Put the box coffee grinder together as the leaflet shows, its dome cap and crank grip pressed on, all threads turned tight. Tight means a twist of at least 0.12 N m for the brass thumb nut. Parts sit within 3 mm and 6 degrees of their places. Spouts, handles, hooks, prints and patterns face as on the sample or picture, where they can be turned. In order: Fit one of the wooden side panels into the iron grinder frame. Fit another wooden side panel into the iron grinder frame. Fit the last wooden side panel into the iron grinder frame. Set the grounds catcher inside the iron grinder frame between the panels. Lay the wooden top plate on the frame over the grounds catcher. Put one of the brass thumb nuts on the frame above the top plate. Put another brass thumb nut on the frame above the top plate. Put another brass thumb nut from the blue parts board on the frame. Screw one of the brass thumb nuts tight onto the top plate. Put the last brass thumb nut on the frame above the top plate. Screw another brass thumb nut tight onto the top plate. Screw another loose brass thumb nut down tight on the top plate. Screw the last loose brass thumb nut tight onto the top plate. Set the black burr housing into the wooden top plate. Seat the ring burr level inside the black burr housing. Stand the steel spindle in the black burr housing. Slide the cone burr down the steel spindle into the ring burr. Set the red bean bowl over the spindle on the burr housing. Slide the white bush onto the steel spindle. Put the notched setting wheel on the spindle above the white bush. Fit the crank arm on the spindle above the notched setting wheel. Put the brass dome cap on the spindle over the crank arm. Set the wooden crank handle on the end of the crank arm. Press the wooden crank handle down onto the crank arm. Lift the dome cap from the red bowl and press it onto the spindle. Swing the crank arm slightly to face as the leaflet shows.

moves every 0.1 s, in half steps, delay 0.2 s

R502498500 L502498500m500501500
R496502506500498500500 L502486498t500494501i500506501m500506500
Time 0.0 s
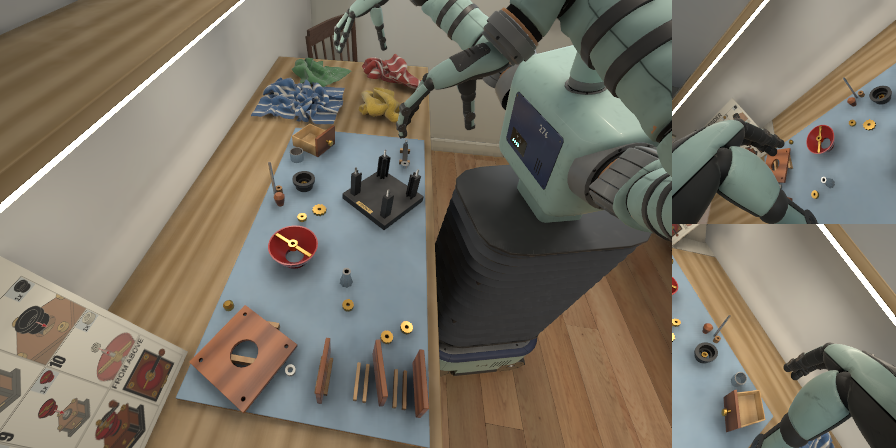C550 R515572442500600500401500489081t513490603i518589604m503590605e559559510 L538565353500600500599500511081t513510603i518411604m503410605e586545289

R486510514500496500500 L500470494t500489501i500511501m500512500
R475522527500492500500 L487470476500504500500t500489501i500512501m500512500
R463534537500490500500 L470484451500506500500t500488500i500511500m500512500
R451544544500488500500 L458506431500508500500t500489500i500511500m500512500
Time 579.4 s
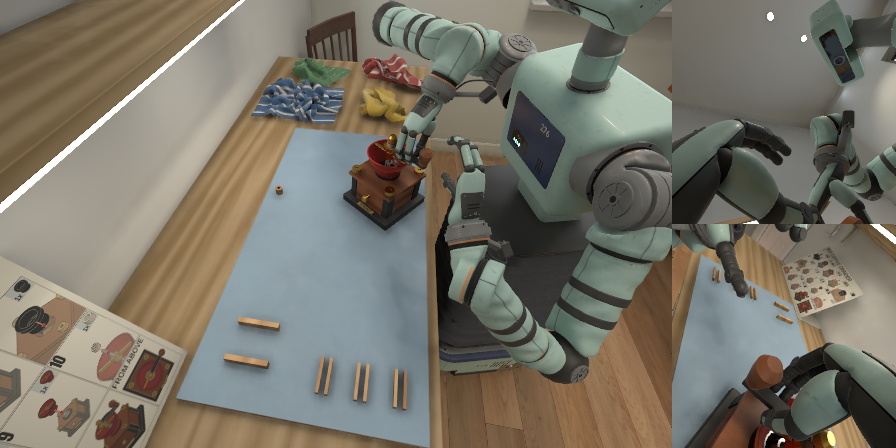C550 R540603385500600500423500436017t512524605i520554605m505554606e534569470 L550586359481510598498599490054t513494605i520427605m505427606e606655304

hold
R504496502
hold
R500498500
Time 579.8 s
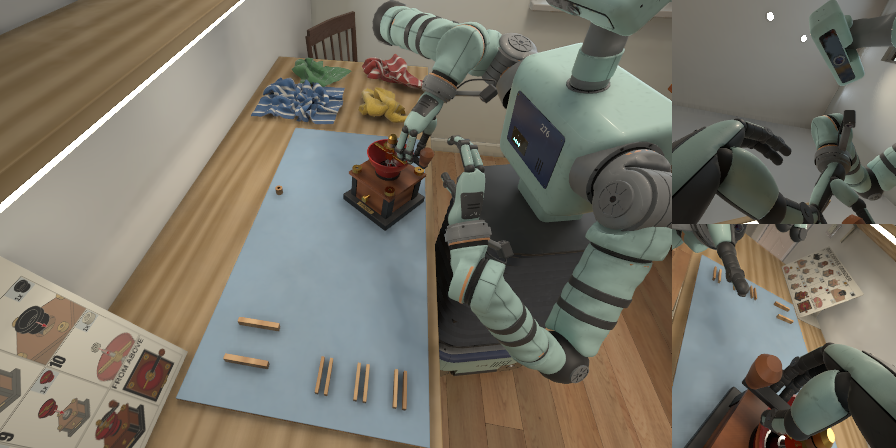C550 R540603385500600500423500436017t512524605i520554605m505554606e534569471 L550586359481510598498599490054t513494605i520427605m505427606e606655304

R498498498
hold
hold
hold
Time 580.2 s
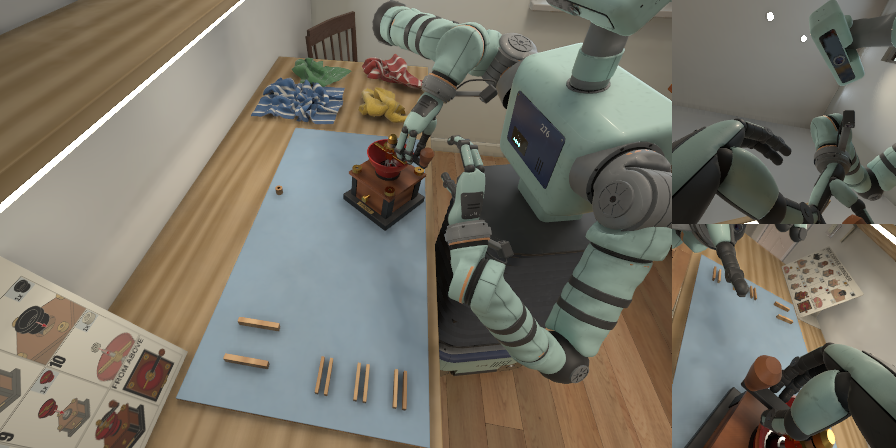C550 R540603385500600500423500436017t512524605i520554605m505554606e534569470 L550586359481510598498599490054t513494605i520427605m505427606e606655304

hold
hold
R502496504
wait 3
R502488502t501495500i500505500m500505500
R500476504t501489500i500511500m500511500
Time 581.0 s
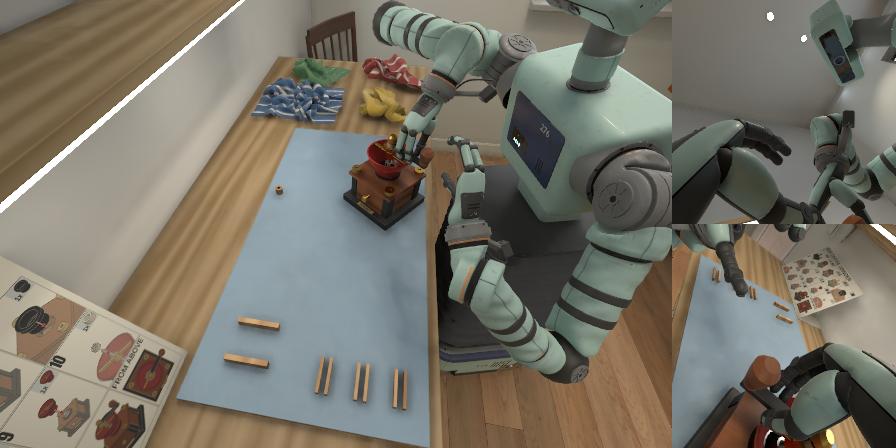C550 R540603385500600500423500436017t512524605i520554605m505554606e534569470 L550586359481510598498599490054t513494605i520427605m505427606e606655304

R500464504t500487500i500513500m500513500
R498452506t500490500i500510500
R494436512
R489430524e513474520
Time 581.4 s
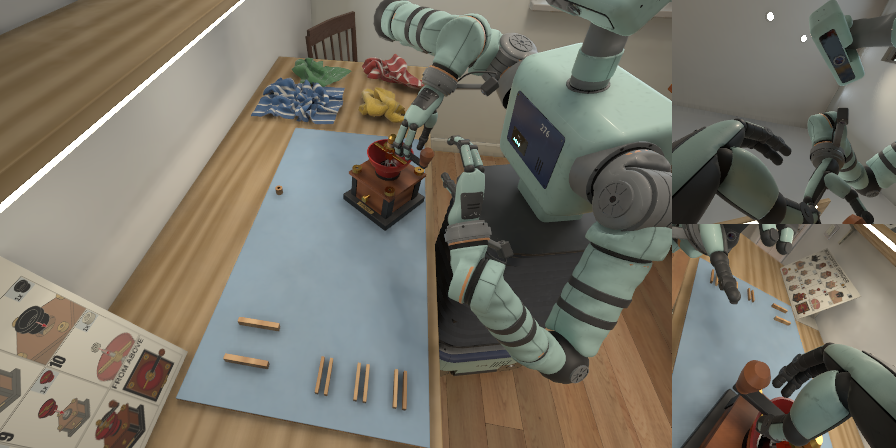C550 R540598385500600500423500436034t513516605i520563605m505563606e535566471 L550586359481510598498599490054t513494605i520427605m505427606e606655304

R474444549e513492544
R460464571e514512566
R455482584e517528575
R453490584e518532571
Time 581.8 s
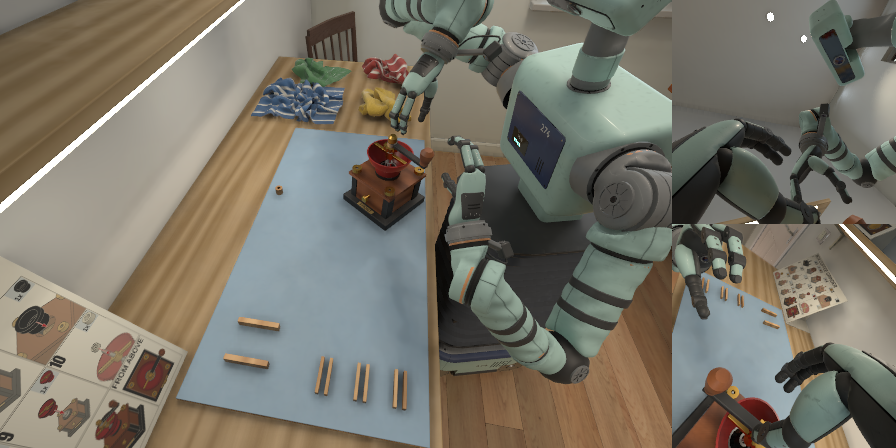C550 R537586389500600500423500436044t513511605i520568605m505568606e538561477 L550586359481509598498599490054t513494605i520427605m505427606e606655304

R459492575
R466496563
R476494547
R485498531
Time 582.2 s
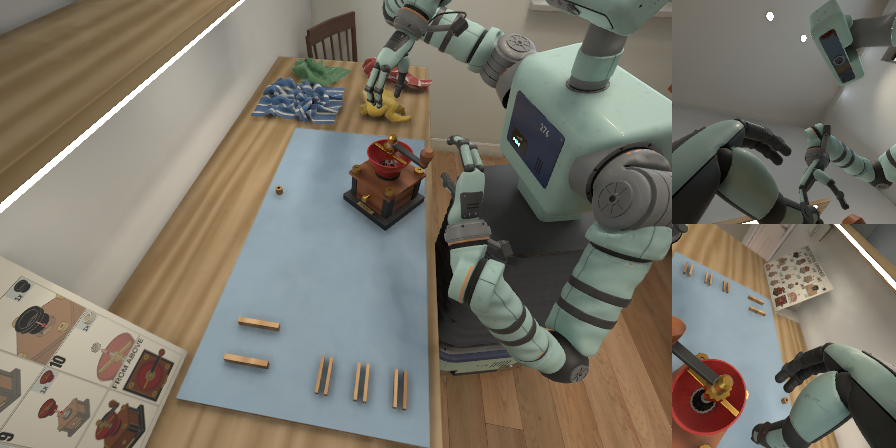C550 R526583409500600499423500436045t513511605i520568605m505568606e543567493 L550586359481510598498599490054t513494605i520427605m505427606e606655304

R492498514
hold
R502496500
hold
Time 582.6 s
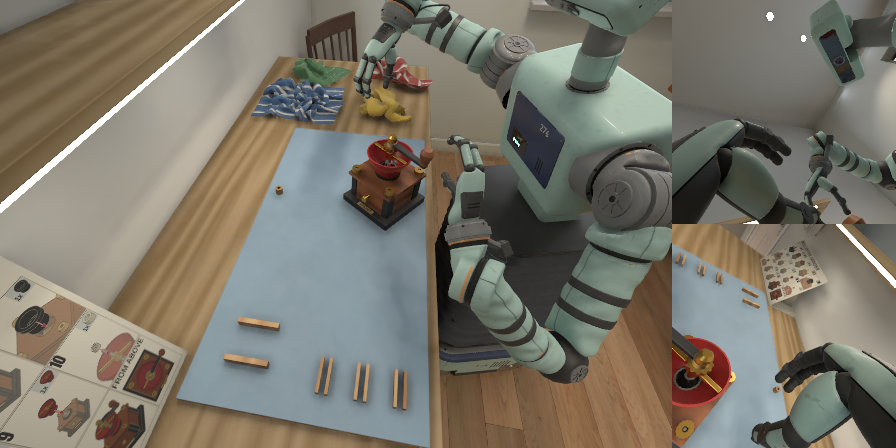C550 R522583416500600500423500436045t513511605i520568605m505568606e546569499 L550586359481510598498599490054t513494605i520427605m505427606e606655304

hold
hold
hold
hold
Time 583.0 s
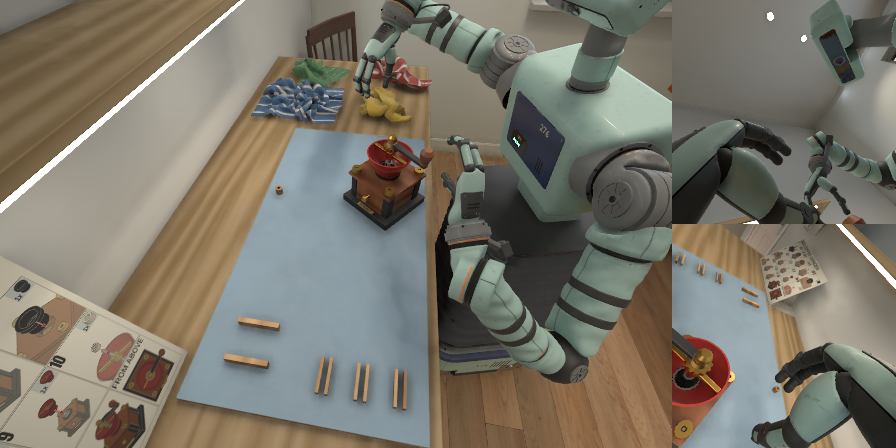C550 R522583416500600500423500436045t513511605i520568605m505568606e546569499 L550586359481510598498599490054t513494605i520427605m505427606e606655304

hold
hold
hold
hold
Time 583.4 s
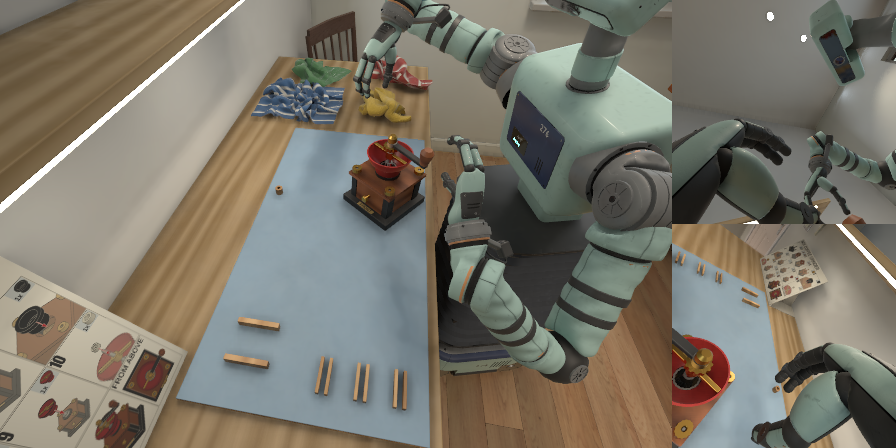C550 R522583416500600500423500436045t513511605i520568605m505568606e546569499 L550586359481510598498599490054t513494605i520427605m505427606e606655304

done
